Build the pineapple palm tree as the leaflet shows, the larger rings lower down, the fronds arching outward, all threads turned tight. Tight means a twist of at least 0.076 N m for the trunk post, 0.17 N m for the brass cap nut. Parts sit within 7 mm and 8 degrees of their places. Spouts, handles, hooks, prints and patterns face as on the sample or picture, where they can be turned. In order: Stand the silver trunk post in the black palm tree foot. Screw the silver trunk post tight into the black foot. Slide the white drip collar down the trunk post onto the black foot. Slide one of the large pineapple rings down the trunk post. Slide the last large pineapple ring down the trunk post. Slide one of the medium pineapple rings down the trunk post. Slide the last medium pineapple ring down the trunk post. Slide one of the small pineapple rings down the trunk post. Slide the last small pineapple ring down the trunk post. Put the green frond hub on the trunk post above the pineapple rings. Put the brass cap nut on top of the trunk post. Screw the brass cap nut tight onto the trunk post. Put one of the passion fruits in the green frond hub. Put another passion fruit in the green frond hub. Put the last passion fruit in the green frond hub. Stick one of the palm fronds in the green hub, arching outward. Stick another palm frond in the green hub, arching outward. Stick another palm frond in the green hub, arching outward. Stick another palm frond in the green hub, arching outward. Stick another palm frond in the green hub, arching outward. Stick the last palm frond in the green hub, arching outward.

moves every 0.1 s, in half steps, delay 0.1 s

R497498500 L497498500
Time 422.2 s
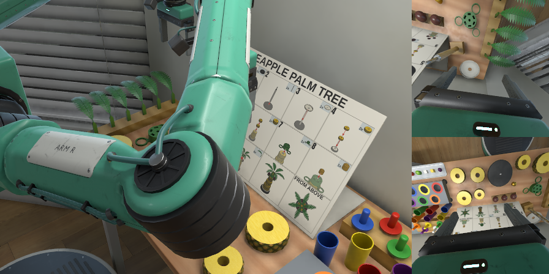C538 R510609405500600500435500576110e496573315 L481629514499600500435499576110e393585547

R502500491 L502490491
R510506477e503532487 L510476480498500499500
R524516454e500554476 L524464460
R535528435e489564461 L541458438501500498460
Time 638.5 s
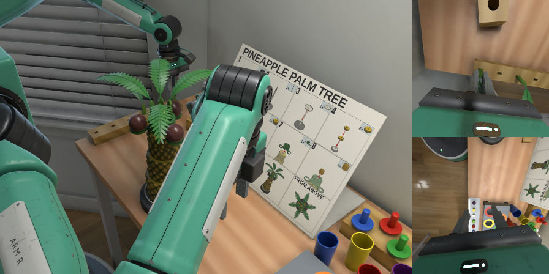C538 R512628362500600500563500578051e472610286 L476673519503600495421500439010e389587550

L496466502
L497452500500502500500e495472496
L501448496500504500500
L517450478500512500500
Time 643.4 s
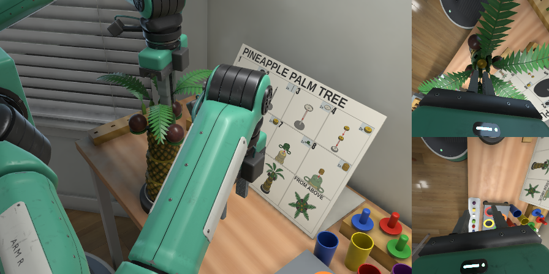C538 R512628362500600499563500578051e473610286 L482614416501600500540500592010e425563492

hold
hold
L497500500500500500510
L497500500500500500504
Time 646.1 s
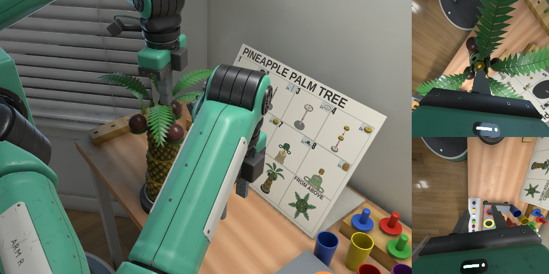C538 R512628362500600499563500578051e473610286 L481615418500600500540500592000e425563493

hold
hold
Le494480489
Le483454480
L494506500502500501500e480446474
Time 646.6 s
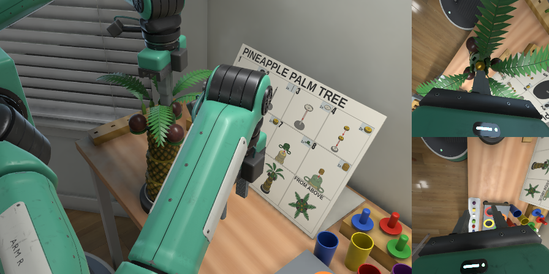C538 R512628362500600499563500578051e473610286 L482615418500600500540500592000e424561493

Le478448470
Le478452467
Le487470475
hold
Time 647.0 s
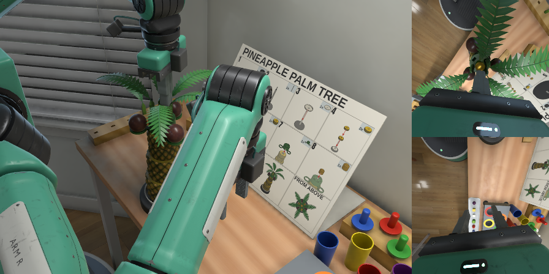C538 R512628362500600499563500578051e473610286 L481615418500600500540500592000e419549487

hold
L496486502
L493464502
L489438509500502500500e484478500
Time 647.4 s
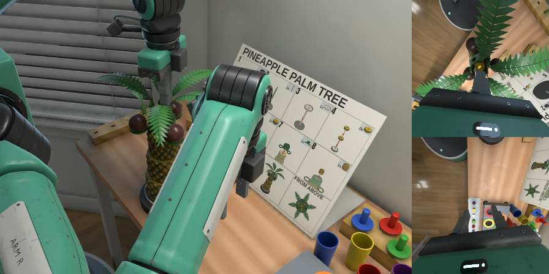C538 R512629362500600499563500578051e473610286 L481614418499600501540500592000e418548486

L483426522e476472509
L475430547498506499500e468474533
L469444571498508499522e463480558
L463470590498510499500e461490575
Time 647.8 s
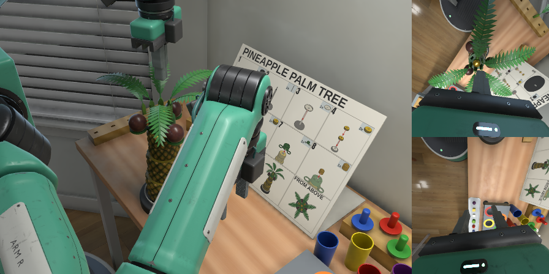C538 R512628362500600500563500578051e473610286 L479600423500600500542500591000e412542490

L462496597500512500500e460502585
L462516597500514500500e462512586
L462526595498514499500e460518585
L465538592498514499500e461526580
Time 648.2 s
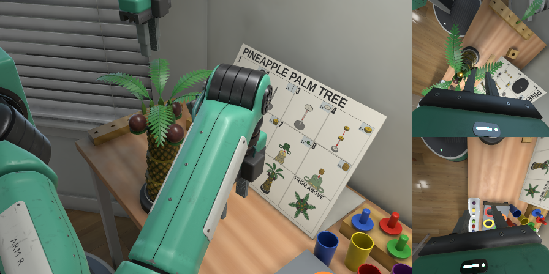C538 R512628362500600500563500578051e473610286 L471598444500600499550501587022e403541509

L469548587500516497500e465534576
L476558582500516497500e471540570
L480566578500516500500e476544564
L479572572500516500500e475546558
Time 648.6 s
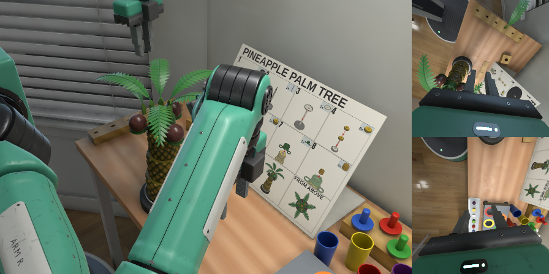C538 R512628362500600500563500578051e473611286 L465609463502600498560500580022e394548527

L476576570498516499500e472546556
L476576567498514499500
L477578565498514499500
L479582564500514497500
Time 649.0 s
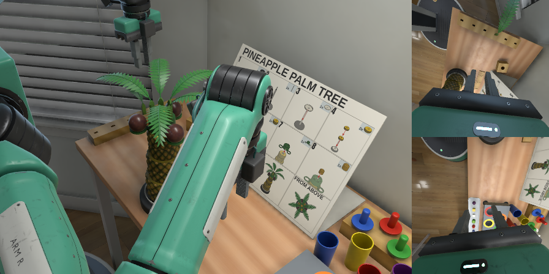C538 R512628362500600500563500578051e473610286 L461625479502600497569501573022e387558539

L481584561500512497500e476550540
L480584557500512500500e478548534
L481584552500512500500e478548531
L483580546498508499500e482550527
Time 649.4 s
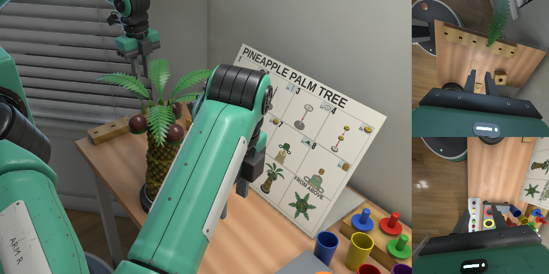C538 R512628362500600500563500578051e472610286 L457644492503600495576501565022e381570549

L486572541498506499500e487546521
L489556530e490532515
L493538520501504498500
L495518509
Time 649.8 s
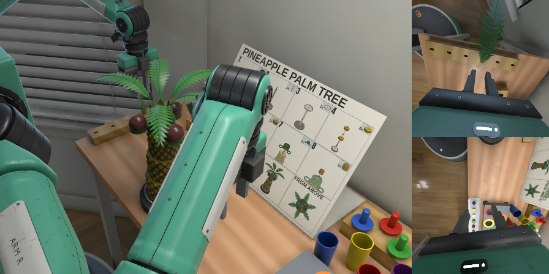C538 R512628362500600499563500578051e472611286 L454660501503600494579501561022e378579554

hold
hold
L497498500
L497500500
L497510500
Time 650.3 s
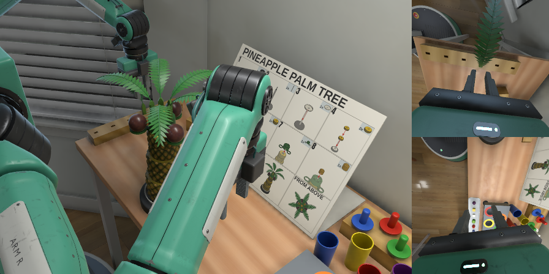C538 R512628362500600500563500578051e472611286 L454663502503600495580501560022e377580554

L497524500500498500500
L499534502
L499538502
L497532500
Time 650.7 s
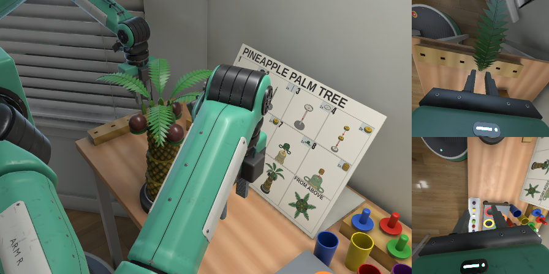C538 R512628362500600499563500578051e473611286 L454669502503600495579501561022e378583555

L497522500
L496512499
hold
hold
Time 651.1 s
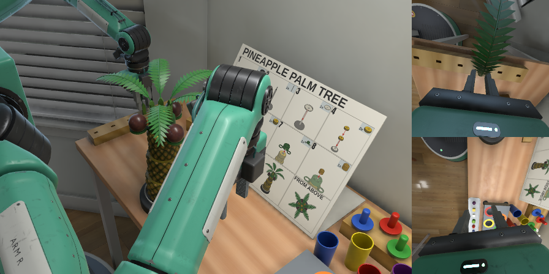C538 R512628362500600499563500578051e473611286 L454673502503600495579501561022e379586555

L499498502500500500478
hold
hold
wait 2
Le499520504
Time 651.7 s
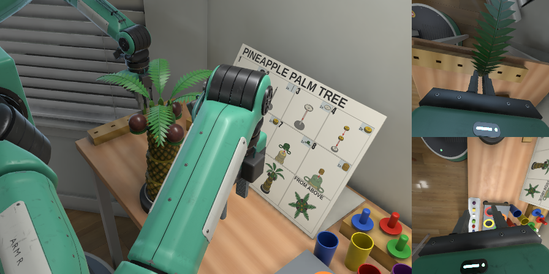C538 R512628362500600499563500578051e473611286 L454673502503600495579501561010e379586555

Le494544510
Le488554514
Le491562511
L497494500e489554509
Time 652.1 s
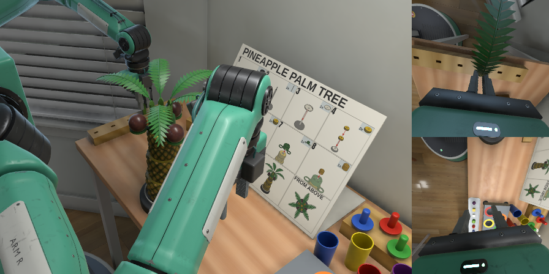C538 R512628362500600499563500578051e473611286 L454673502503600495579501561010e378593557

L496480502e488536508
L496464502e490506505
L497452500500498500500e496488502
L499448492500496500500e507476495
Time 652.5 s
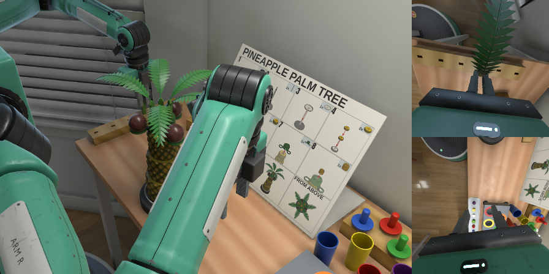C538 R512628362500600499563500578051e473611286 L454669502503600495579501561010e376601558

L508442470500488500500
L514440448500480500500
L517432435502474501500
L515426434502470501500
